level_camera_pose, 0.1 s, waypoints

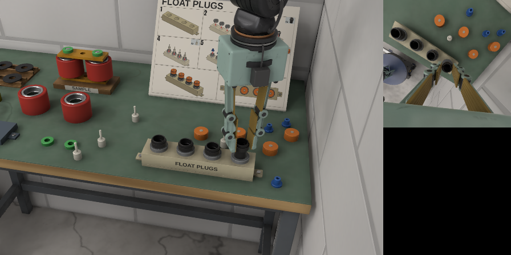R 126 561 744, 0 100 0, 97 0 25, 36. Base. Camera 661, 1 58 81, 100 -2 0
R531640436500600500597500525036 B500500500

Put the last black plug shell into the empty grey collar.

R531642436500600500597500525028
